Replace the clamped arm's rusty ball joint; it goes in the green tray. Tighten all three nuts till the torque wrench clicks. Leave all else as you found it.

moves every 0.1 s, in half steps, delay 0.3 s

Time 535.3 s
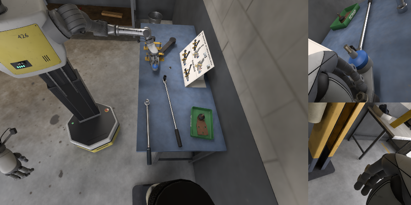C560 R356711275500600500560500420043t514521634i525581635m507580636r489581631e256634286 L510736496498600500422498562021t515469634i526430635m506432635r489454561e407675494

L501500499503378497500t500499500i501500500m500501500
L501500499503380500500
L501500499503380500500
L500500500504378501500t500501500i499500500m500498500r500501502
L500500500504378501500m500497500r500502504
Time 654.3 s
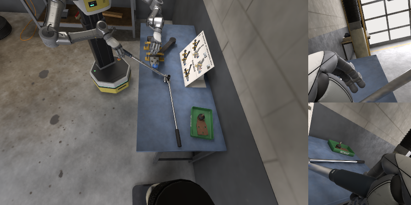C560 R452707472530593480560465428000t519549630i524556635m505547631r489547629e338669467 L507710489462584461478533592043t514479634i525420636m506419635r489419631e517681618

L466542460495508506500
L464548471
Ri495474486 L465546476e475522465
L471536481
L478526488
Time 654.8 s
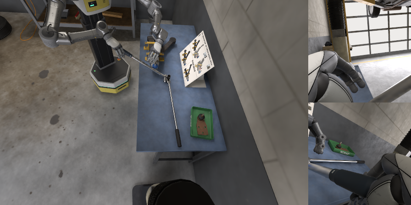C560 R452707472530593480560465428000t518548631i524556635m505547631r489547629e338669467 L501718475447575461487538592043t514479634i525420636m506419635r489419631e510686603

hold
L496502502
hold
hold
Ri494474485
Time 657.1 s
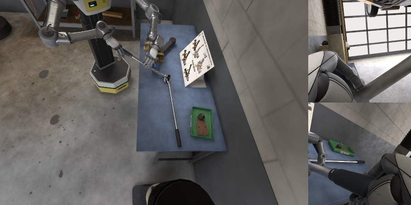C560 R452707472530593481560465428000t518548631i525555635m505545631r489547629e338669467 L495726470447576461488538592012t516465634i525437636m506437636r489433631e507689600

Rt506519492 Lt503469486
R502500504500500503500t505515494i495479489 Lt503470486i495521490m499510495
R500500503497504506500t502505498i498493497m500499500 Lt503471487m500508496r500505498
R497498503495508509500t500499500i500501500m500501500 Lt503471487i491520491
R494496503492514512500r500501500 Lt503471487m500507497
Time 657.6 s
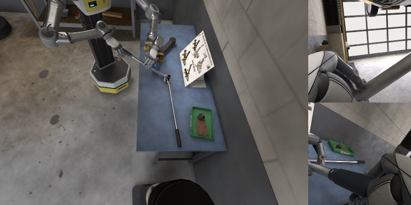C560 R452707472530593481560466428000t518548632i525555635m505545631r489547629e338669467 L495727470447576461488538592003t517461633i530441635m506442634r489436631e507689599

R492494503489518514500t500499500i500500499m500502500r500502500 Lt503471487i491520491m500506497
R492492506488524519500t500499500i500500499m500502500 Lt503471486i490520490r500504499
R492490509485526522500t499496500i499502499m500504500r500504500 Lt503471486
R496492510484528523500t498490502i500506500m499512503r500508501e581494510 Lt502473488
R499494510484530523500t497484503i501510500m500516503r500517502e585494514 Lt502474488i499520491r500505499
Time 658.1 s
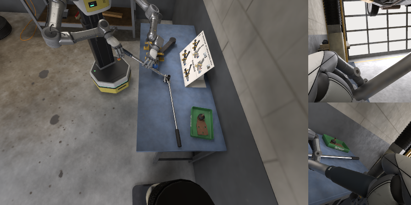C560 R450706472521594472555465424000t518547631i525558635m505546631r489548629e346669468 L495727470447576462488538592002t517460633i525441635m506443634r489436630e507689600

R503496511482530522500t497482503i500511500m500520504r500518502e587496519 Lt502474488
R507500510482528522500i500508500m501515502e590478519 Lt502474488
R510502510485524522500t499495501r500508500e592416510 Lt501474488r500505498
R509502505486522517500t500500501m501505501r500504500e588380509 Lt501474488m500504498
R516500504490516510500t500501500e575404516 Lt501474488r500505498
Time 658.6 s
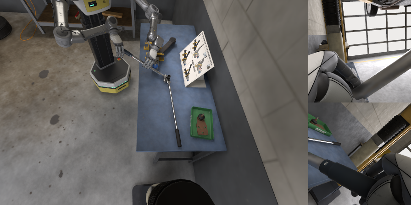C560 R449705473495591458542464417019t515531634i525569635m505564634r489566631e366667471 L495727470447576462488538592000t517459632i524442635m506444634r489438631e507689599

R523504508e554444518 Lt501474488
R517502508 Lt501474488
Lt501474488
Lt500474488
Lt500474488
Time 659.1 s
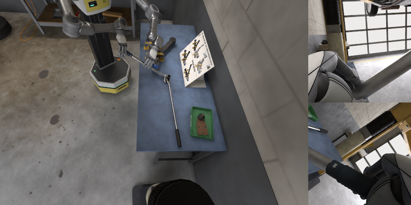C560 R453707473481586453535461415025t515530634i525571635m506572635r489572631e382647473 L495727470447575462488538592000t517459632i525442635m507444634r488438631e507689599

Rt500501500m500498500r500498500 L503486506t500474488
R490498502t501504500i500496500m500496500r500496500e493490496 L497482503t500474488r501506498
R480498498501498499500e486480492 L490478499497500494500t500474488
R470496494501496496500t500501500i500499500m501500500e478470488 L480472495497498489500t500474488
R461496488500496494500t500505499i499499500m500498500e473460485 L470464491497498486500t500473488m500503499
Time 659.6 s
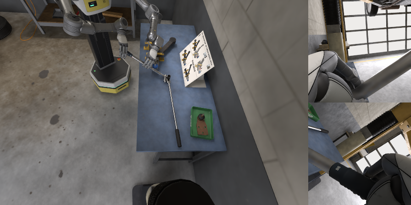C560 R453707473481586453535461415025t515530634i525571635m506571635r489571631e382646473 L495727470447576462488538592000t517459632i525442635m507444634r488438631e507689600

R451506484500496494500t500499500m500499500e466464484 L463464487498496482500t500473488i497517492
R447514478503494494500t500502500e451480482 L461466483496496477500t500472488i497516493e497496486
R444524472504494493500t500507498i500496499m500498499r500496500e438498478 L460464481496494472500t500471487m499501499e485510483
R442530465503492491500t501513496i500493498m500497498e430510478 L458454483498492468500t500471486i498515493e470530480
R445532459501492490500t500510497i500495499e426512480 L459452486496486466500t500471486r500505498e460544476
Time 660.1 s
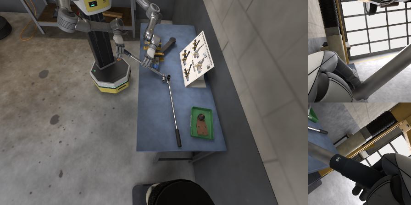C560 R445708470485587453536460416017t516534634i524568635m506567635r489568631e373638469 L490724468456581460490540591000t517460633i523444634m507445633r489440631e507688599

R452528455501492490500t499494502i500503501m500502501r500503500e427508484 L461454486498482468500t500471486e455542472
R463520454503492491500e433506486 L467462488499480472500t499471487i497514494e457534467
R473512456501492493500e437512491 L471462490499482477500t503470486i497515493m500505497r499504499e461524466
R480508462501494493500e449514493 L479466494501482482500t503470486e468516470
R486504471500496494500 L484468496502484486500t503470486e474508472
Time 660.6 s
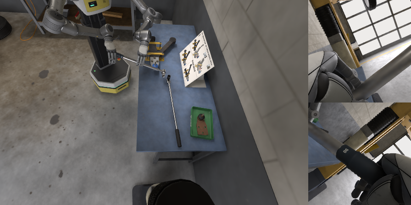C560 R433715460495589454539459417009t517540632i524565635m506566635r489566631e354639465 L482717463483588456491543590000t517461633i524445634m506444633r489440631e498698594

R494502483 L492476500500490492500t503470486i502515493m500503499r500503499e485500481
R498500496499498499500t500499500 L494482503t503470486e495496490
Lt503470486e501494493
Lt503470487m500504498r500504499
R500498503 L497484506501498499500t503470487
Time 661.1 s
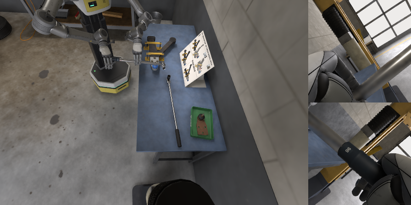C560 R429717451501589455541459418017t516535634i524568635m506568635r489568631e346640464 L478713460499589455486545588000t517461633i520446633m506446633r488441631e492701590

R498496490499498499500 L494474503503494494500t503470487r500504498
R496496477500496497500 L489464500502488489500t503470486r500505498
R493496472501494493500 L482456505505480486500t503470486
R492494473501492490500 L474456514511476486500t503470486r500504498
R488494489501492490500 L470462532520474494500t503470486
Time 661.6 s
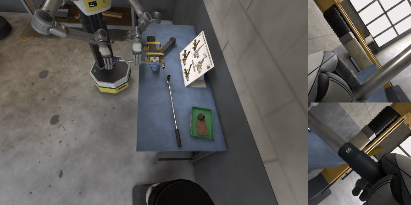C560 R429716450503589455541458419018t516534634i524568635m506568635r489568631e343640464 L478711460503589455485544588000t517461633i521446633m506446633r488442631e491701588

R486496512502490489500 L465470549527474501500t503470486
R485498530501488487500 L468480560531476505500t503470487m500503498
R487502534501490487500e476508499 L469488562533478509500t503470486
R487508534501490490500 L472496559534478513500t503470486
R491512533501490490500 L473498557533478515500t503470486
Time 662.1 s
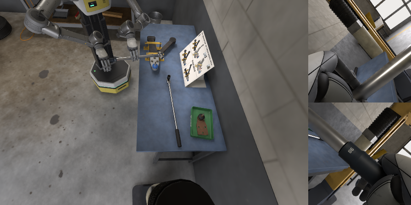C560 R427715447514590459543457421018t516534634i524568635m506568635r489568631e333640464 L473706467516594470469533589000t517461633i521446633m506446633r488442631e486700581

R493514534501492490500 L476500554534480516500t503470486e489486476
R493512534501492490500 L479500554534480516500t503470487r501505498e506472479
R493510534 L482500554534480516500t503471487e507474481
R493512534 L482500554533482517500t503471487e504478484
R487516540 L478504556533484520500t503471487e511476488
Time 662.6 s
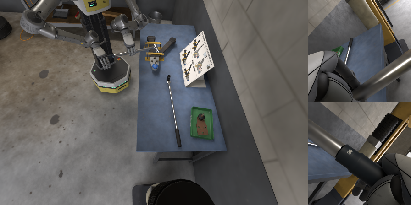C560 R425718455525589462546454424018t516534634i524568635m506568635r489568631e328643464 L466708482507600499452504587000t517460633i521446633m506446633r488440631e483698577

R480522547 L473512557533486520500t503471487e521472495
R466530556 L465522558533490523500t503472487e523476502
R455536562 L459530558533496523500t503472487e523480505
R447540565 L454536555535500524500t503472487e521482506
R444544565 L454542555533502523500t503473487e521482506
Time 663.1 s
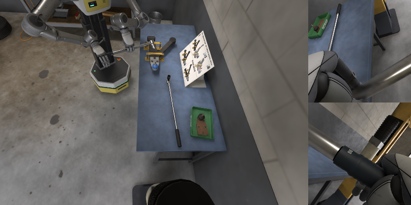C560 R421722464527589462546454425018t516534634i524568635m506568635r489568631e328649465 L459712496489596525443473578000t517459632i521445634m506445633r489439632e487694576

R447548562 L458546548532502525500t503473487e520480505
R454556555 L465552544533502523500t503473487e517478502
R466562542 L475558532533500523500t503474487e514474494
R478568529 L485564522532500522500t502474488e510472487
R489566517 L495562511529498519500t503473488i500519492m499506498e501476482
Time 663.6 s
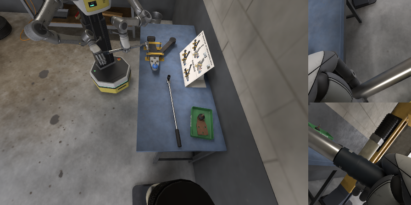C560 R408733479528588462546453425018t516534634i524568635m506568635r489568631e325662467 L446725510471581550454442567000t517458632i521444634m506445633r489439632e491690578

R496556507 L502554504524496515500t503474488e494478478
R499544504 L504542501516496509500t502475488e491490483
R499534504 L503530503t502475488m500506497e491502492
R499518504 L502512504t502475488e493504496
Lt502475488r500506498e496500496
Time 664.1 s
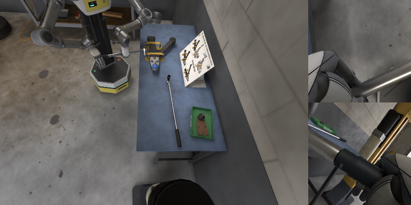C560 R404749484527588462546453425018t516534634i524568635m506568635r489568631e326673470 L443740514459560569467420549000t518455632i521441635m506445634r489439632e491686575

Lt502475488m500505497
R500498503 L501494501500500497500t502475488
Lt502475488
Lt502475488
Lt502475488
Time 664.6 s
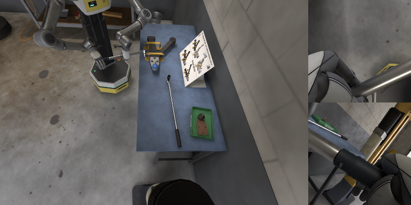C560 R404753484528588462546453425018t516534634i524568635m506568635r489568631e327675470 L443744514458558569467419548000t518455631i521441635m506446633r489439632e490687575

Lt502475488
L503492503t502475488
R502498504 L503492503498498496500t502475488
Lt502475488
Lt502475488
Lt502475487
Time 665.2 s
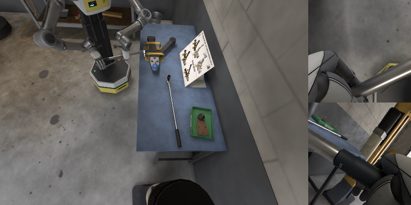C560 R404753484528588462546453425018t516534634i524568635m506568635r489568631e327675470 L443744514458558570467419548000t518455631i521441635m506446633r489439632e491687575

Lt502475488
R500494503t499496500i500504500m500504500r500504500 L500490503t502475488
R500488503t499492500i500507500m500508500r500508500 L500484503t502475488
R499488504t498490500i500510500m500510500r500510500 L500482506t502475488
R497492509500496500500 L496486510499496499500t502475488
R498498511500494500500 L493490516499494499500t502476488
R498500511499494499500e489502500 L492494517500492497500t502476488i500522490
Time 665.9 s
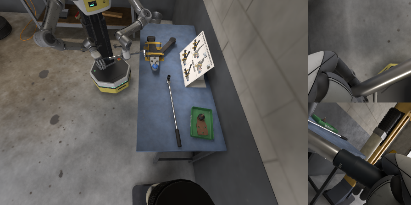C560 R404752484528588462546453425028t515529634i524572635m506573635r489573631e327674470 L443743515458559569466419548000t518455631i521441635m506446633r489439632e491687575

R495500511500498500500e485510505 L495498514501494496500t502476488e501500501
R490500513504504501500e482514508 L496506507505498494500t502476488r500507497e497490489
R489498514506508503500e487516507 L500512503508500494500t502475488i499521491e492482479
R489500514506510503500e497514506 L501518501510500493500t503475487e488482475
R491498516503510503500 L501518501510498493500t503475488r500506498e485488478
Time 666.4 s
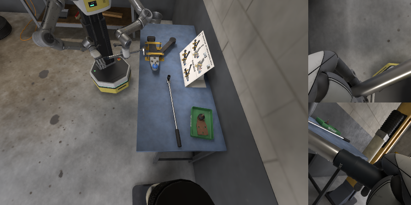C560 R403752486528589463549454426039t514523634i524578635m506578635r489579631e324675471 L441743518456558568464419546000t518455631i522442635m506446633r489439632e492688577

R491498516503510503500 L501518501510498493500t503475488e482494478
R490498513503508503500 L500514503t503475488e485500483
L500504503501500496500t503475488e491498492
R499496504 Lt503476488i498522490e496498496
Lt503476488
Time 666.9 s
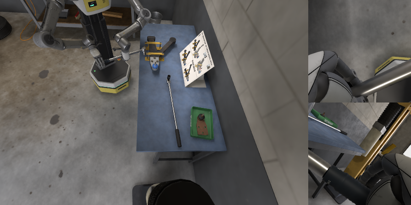C560 R400752489523591465543459420039t514523634i524578635m506578635r489579631e323679472 L441749518458553573460416538000t518454631i523441635m506446633r489439632e489686572

Lt503476488
R502498504500502500500t501504500i500497500m500496500r500496500 Lt503475488
Rt501506500i500496500m500495500r500495500 Lt503475488m500504498
Ri500496500m500495500r500495500 Lt503475488
Rt500499500i500496500m500495500r500495500 Lt503475488
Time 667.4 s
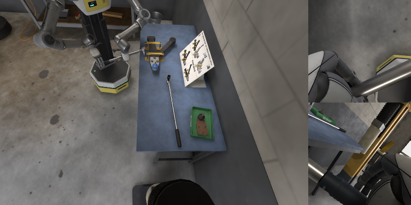C560 R400752490522591466542459419039t514523634i524578635m506578635r489579631e323679472 L441750518458553574460417538000t518454631i522441635m506446633r489440632e488686572

Rt500498500i500496500m500495500r500495500 Lt503475488
R500500506501502499500i500496500m500495500r500495500 Lt503475488
Ri500496500m500495500r500495500 Lt503475487
R500500506500500500500i500496500m500495500r500495500 Lt503475487
Ri500496500m500495500r500495500 Lt503475487
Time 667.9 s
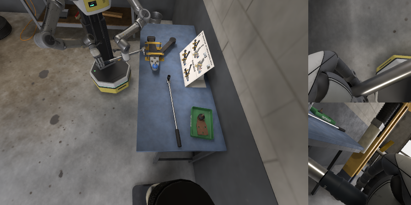C560 R400752490522591466542459419029t514525634i524572635m506570636r489570631e324680472 L441750518458554573459417538000t518454631i522441635m506446633r489440632e489686572

Ri500496500m500494500r500495500 Lt503475488
R499498504i500496500m500494500r500495500 Lt503476488
R499500504i500495500m500494500r500497500 Lt504475488
Ri500495500m500494500r500500499 L501492501t504475487
Ri500495500 Lt504475487
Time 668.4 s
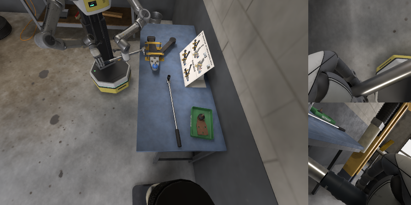C560 R400753490522591466541460418022t514525634i524566635m506562636r489563632e324680473 L441750518458553574460417538000t518454631i522441635m506446633r489440632e489686572

Ri500495500 Lt504475487
Ri500495500m500499499 Lt504475487
Rt501509499i500497499m500497499 Lt504475488
Rt502523494i498490495m500493496r500499500 Lt504475488
Rt504534489i497484492m499490495r500497499 Lt504475487
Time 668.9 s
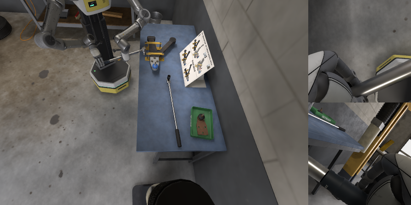C560 R400753490522591466541460418016t514525634i525560636m506556636r489563631e324680473 L441750518458553574460417538000t518454631i522441635m506446633r489439632e489686572

Rt503533487i496481491m499489494r500496499 L500498503500500500500t502487495i500512496m500502499r500503499
Rt503530489i496480491m499488494 Lt500499500i500500501m500500501r500500501
Rt502528489r500497499 Lt500501500i500499500m500499500r500499500
Rt502528489m499491495
Rt502529489 L500498503499500501500t500499499i499500499m500498499r500499499
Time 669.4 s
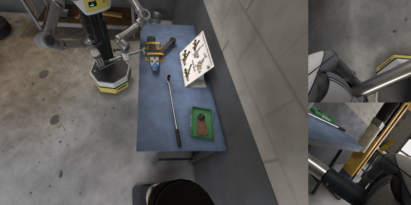C560 R400753490522591466541460418003t516535632i529557634m506552634r489560630e324680473 L441750518458553574460416537000t518456632i523441635m506446633r489440631e489686572

Rt502528489 Lt500500499m500498500r500498500
Rt502528489 L504500504494502497500t499504500i499495500m500494501r500494500
Rt502529489 L512502508483506492500t498512501i501490500m500491501r500491500
Rt501529489 L520504514468512487500t497518502i502488500m500485502r500491500
Rt501529489 L527504520454516482500t497517502i502488500m500485501r500490500
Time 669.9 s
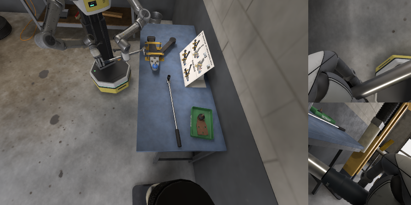C560 R400753490522591466541460418003t516534633i526556634m503550634r488559630e324680473 L441750518458553573460416538000t517458632i522439636m506443633r489437632e489686573

Rt501529489 L538504524446518479500t498509501i502493500m500488501r500492500
Rt501529489i494481491m502491495 L548502531441516475500t500502500i501496500
Rt500529489 L556498534440512474500t500499500
Rt500529489m501492495 L562490536441508472500e551506606
Rt500529489m498495497 L568486539448506473500e544504605
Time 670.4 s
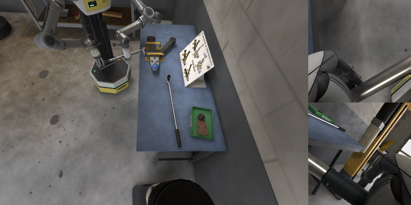C560 R400753490523591466541460418003t516534633i526556634m503550634r488559630e324680473 L449752521476581553457442569036t514477634i524424635m507424635r489423632e502687589

Rt500529489r500498500 L570486539458502477500e537502601
Rt500529489m500493496 L568488539470500483500e530496591
Rt500529489 L563486535481500491500
Rt500529489r500497499 L555488529491500495500
Rt500529489 L543490524
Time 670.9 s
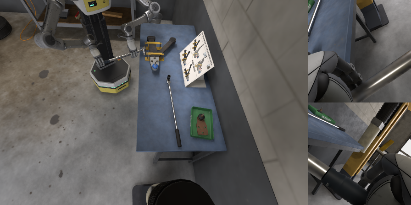C560 R400753491522591466541459418003t516534633i526556634m506550634r489558630e324680473 L467750527499599512453489588037t514476634i525423635m507423635r489422632e513688614

Rt500529489 L527494518499500499500
Rt499529489
Rt499529489r500497499 L503498503
Rt499529489
Rt499529489
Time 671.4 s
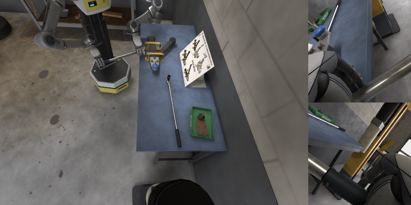C560 R400753491523591466541459418003t516534633i526556634m506550634r489558630e324680473 L478748533502600506453496588037t514476634i525423635m507423635r489422632e516684625

Rt499529489 L500498503
Rt499529489r500496498 L500498503496500499500
Rt499529489 L499498504483500492500
Rt499528489 L499498507470502485500
Rt498529489 L499498510461502480500e484538549
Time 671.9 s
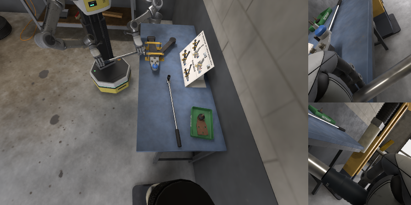C560 R400753490523591466541459418003t516534633i526556634m506550634r488557630e324680473 L478748533503600505453497588037t514476634i525423635m507423635r489422632e516684625

Rt498529489m500494496 L499498510458502480500
Rt498529489 L496498507461502483500
Rt498529489 L497500506468502484500
Rt498528489m499495497 L497500503476502488500
Rt498528489 L499500504481502491500
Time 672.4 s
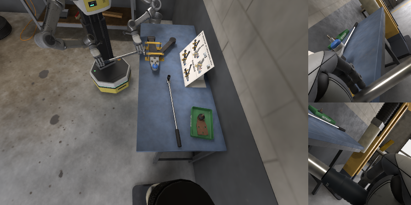C560 R400753491523591466541459418003t516534633i526556634m506550634r488557630e324680473 L478747533517595475456530585037t514476634i525423635m507423635r489422632e512694637

Rt498528489 L499500504489502495500
Rt498528489m500493496
Rt497528489 L499498501
Rt497528489
Rt497528489r501496498
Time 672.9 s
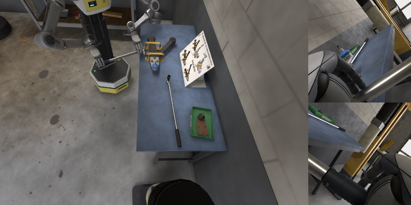C560 R400753491523591466541459418003t516534633i526556634m505550634r488557630e324680473 L478747533523590462460544580037t514476634i525423635m507423635r489422632e509698642

Rt497528489 L499498501
Rt497528489
Rt497528489 L497498500
Rt497528489
Rt496528489m500494496
Rt496528489
Rt496528489
Rt496528489 Lt501497500i500504500m500503500r500504500
Rt496528489r500496498 Lt501495500i500505500m500505500r500506500
Rt496528489 Li500505500
Rt496528489 Lt501496500i500505500m500505500r500506500
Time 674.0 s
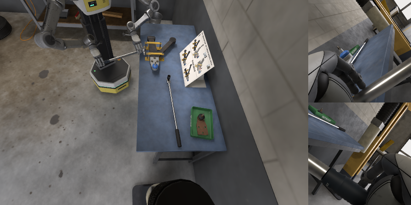C560 R400753491523591466541459418002t516534633i526556634m505550634r489557630e324680473 L478747532523590462460544580036t514475634i524424635m507423635r489423632e509698641

Rt496528489 Lt500497500i500505500m500505500r500506500
Rt495528489 Lt500497500i500505500m500505500r500506500
Rt495528489 Lt500497500i500505500m500505500r499506500
Rt495528489r500495497 Lt501496500i500505500m500505500r499506500
Rt495528489 Lt500501500i500505500m500505500r500506500
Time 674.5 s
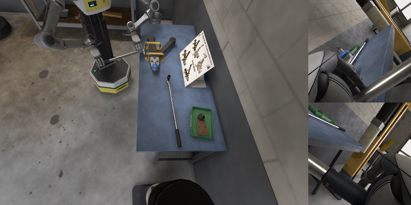C560 R400753491523591466541459418002t516534632i526556634m505550634r489557629e324680473 L478747532523590462460544580021t515469634i525432636m506432635r489433632e509698641

Rt495528489m501494497 Li500506500m500505500r500506500
Rt495528489i495483492r500496498 Li500501500m500505500r500506500
Rt495528489m500496498 Lm500506500r500503499
Rt495528489m499499500 Lt501491498i499505498m500501499r500502499
Rt494528489 Lt502477493i498513495m500504497r500504498
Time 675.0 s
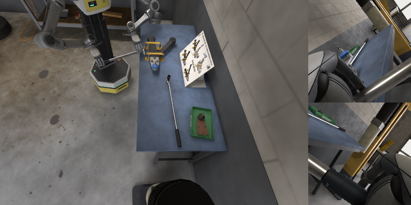C560 R400753490523591466541459418002t516534632i526555634m507549634r489556629e324680473 L478747532523590462460544580016t515470634i525438636m506438636r488441632e509698641

Rt494528489m500496498 Lt504466487i497519492m499507495
Rt494528489m500495497 L499498501t504466486i497519492m499509495r500505498
Rt494528489 Lt503467486m499509495r501505498
R500494503497500497500t492521493i497489495m500500499r500497498 L500490500503498503500t503468487i498520491m500509496r501506498
R503490500491500495500t492514496i498493498m500501500 L503480500509498505500t503469487
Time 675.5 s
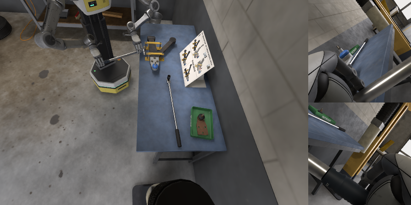C560 R400753490522591466541459418002t516534632i525555634m506550634r489556629e324680473 L478748532523590462460544580009t516466633i523440635m506440635r488442631e509698641

R506486497486498489500t494510498i498496499r500499500 L506468497519496509500t503469487m500507497e523464470
R508480494481498485500t494507499i499497499r500501500 L508460497527496512500t502468487e531450458
R508480491478498482500t495506499r500502501e490524513 L507458496530496515500t502468487e531446455
R507482493480500484500t496505499i500497499m500501500e479534519 L506458500529496513500t502470487i501519491m500504498e526450458
R503486497486500489500t497504499i500498499r500502501e481528518 L503464500522496509500t501473488i501520491r500503499e519460468
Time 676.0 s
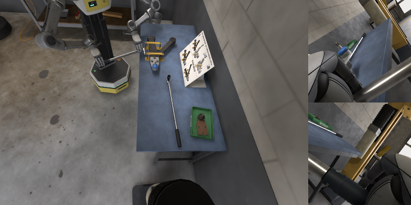C560 R402751489529586458539450423005t516533633i524557635m507551634r489557629e324682473 L480744532518595473456532584005t516464633i520441634m506444633r489445631e513693637

R500488503t497504499r500502501 L500478503t500476490e509478481
R499492504497498497500t497505499i499497499 Lt499478490i493516493m500501499e504490493
Rt497507498i499496499m500499500 L497492503500502500500t499478490i494517492r500501499
Rt497509498 L499492501t500475489i495521491m500504499r500502499
Rt497509497i499495498 Lt500476490
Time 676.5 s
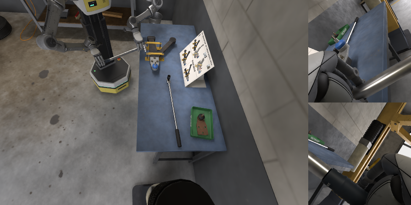C560 R403748488536579450535439429009t515530634i525558635m507553635r489560631e321687477 L480739532512599488452516586000t517458632i526442634m506447631r489448630e516686631

Rt497509498 Lt499476490r500501500
Rt497509498 Lt499475489
R497498500t497510498m499498499 Lt499475489
Rt497511498 Lt499475489r500502499
Rt497510498 Lt499475489
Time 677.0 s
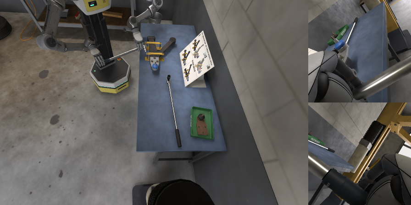C560 R403748488536579450535439429008t515531634i524557635m507552635r489560631e321687477 L480739532511599488453516587000t517459632i524442635m506450631r489449630e516685631

Rt497510498m500498499 Lt499475489
Rt496509498 Lt498475489
R499494501t496508498i500496499 L500490503t498475489
R500482500504500504500t496508498m500499499 L501480501t498475489
R501466496510498507500t496507498i499497499 L501466499499500499500t498475489
R503448491517496511500t496507498 L503452497497500497500t498475489
R504434487522496515500t497507498i499497499e485420469 L501440496497500497500t497475489
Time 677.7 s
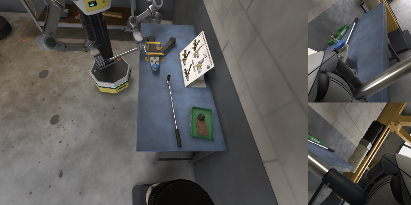C560 R404748487535579451536440429008t515531634i525558635m506552635r489560631e320686476 L481739532511599488453516587000t517459632i524442635m506450631r489449629e517685631

R507420484526494519500t496508498e483400468 L503428494496498499500t497475489
R511414477529494522500t496509498i500497499e482384469 L507422490496498499500t497476489
R523416461529490522500t497509497m500499499e484372476 L515424478496496496500t497476489r500502499
R537428444525488518500t497508498m500498499e491378483 L524432465496494493500t497475489i496521490m500502499
R550450424517488511500t496508498e497404489 L532452451496490493500t496475490e504472455
